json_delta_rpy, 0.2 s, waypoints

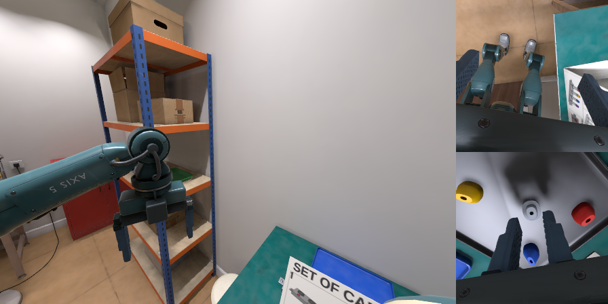R 12 -667 51, 0 0 -100, -97 24 0, 25. L 415 -43 372, 0 0 -100, 0 -100 0, 110. Base. Camera 112 -44 633, 86 -45 -24, -47 -88 0

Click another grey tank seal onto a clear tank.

{"right": {"position": {"x": -0.1, "y": 0.0, "z": -4.5}, "rotation": {"roll": 0.0, "pitch": 0.0, "yaw": -0.1}}, "left": {"position": {"x": -0.2, "y": -0.1, "z": -0.4}}, "base": {"forward": 0.2, "left": 0.1, "turn_left": 0.0}}
